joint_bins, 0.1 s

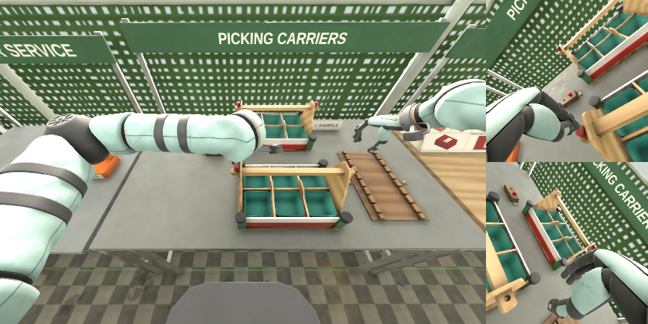R joints 101 99 -99 110 109 -47 25, 500 -359 243, 0 0 -100, 94 34 0, 35, tips 13 16 104, 18 63 105, 4 63 106. L joints 89 34 -69 113 102 -133 155, 460 16 213, 0 0 -100, -97 -26 0, 0, tips 11 -41 102, 18 -37 104, 4 -40 104. Torso joints 254. Base. Head 0 42. Camera 137 -2 578, 66 0 -75, 0 -100 0

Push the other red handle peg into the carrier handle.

128 128 128 128 128 128 128 110 128 128 128 128 128 128 128 128 128 128 128 128 128 128 128 128 0 128 128 128 128 128 128 128 128 128 128 128 128 128 128 128
